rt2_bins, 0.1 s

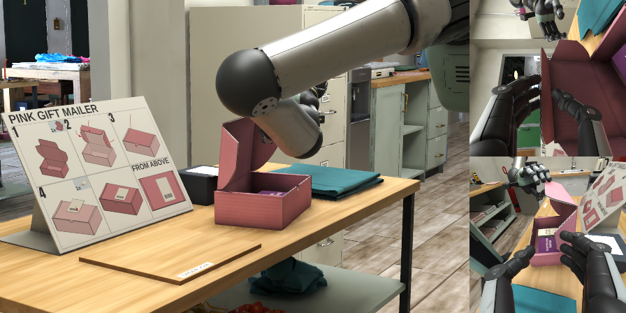R 587 -186 190, -21 91 -35, 98 22 0, 40, tips 0 -30 145, 23 28 147, 0 28 147, -23 28 147. L 532 33 234, 75 -66 -5, 2 10 -99, 19, tips 0 16 144, 23 -19 147, 0 -20 147, -23 -16 145. Camera -316 1409 433, 55 -82 -18, -83 -56 0

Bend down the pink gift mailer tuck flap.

0 128 128 128 128 128 128 175 128 128 128 128 128 128 128 128 128 128 128 128 121 135 132 121 143 126 169 128 130 128 128 126 128 128 126 128 128 128 128
